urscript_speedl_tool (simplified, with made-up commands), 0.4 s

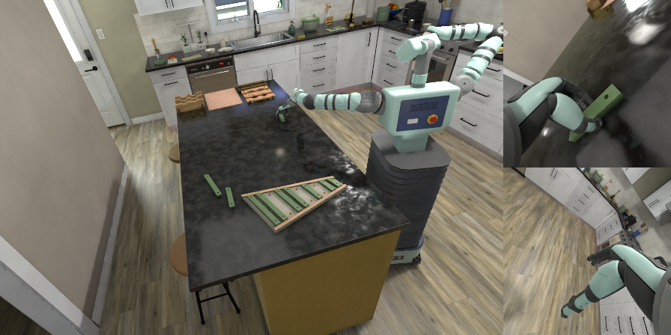R 922 634 1702, 0 100 0, 19 0 98, 81, tips 13 -10 103, 18 89 104, 3 90 105. L 103 960 1801, -12 99 -1, 99 12 8, 27, tips 13 -19 105, 18 -58 106, 3 -58 105. Base. Camera 976, -7 61 79, 99 12 0

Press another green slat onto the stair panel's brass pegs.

right: speedl(in_tool([0.000, 0.000, 0.000, 0.00, 0.00, 0.00]), a=5)
right: rq_move(0)
right: set_thumb([0.000, 0.000, 0.000])
right: set_index([0.000, 0.000, 0.000])
right: set_middle([0.000, 0.000, 0.000])
left: speedl(in_tool([0.000, 0.000, 0.000, 0.00, 0.00, 0.00]), a=5)
left: rq_move(230)
left: set_thumb([0.000, -0.007, 0.000])
left: set_index([0.000, 0.007, -0.002])
left: set_middle([0.001, 0.000, 0.000])
set_base([0.000, 0.000, 0.000])
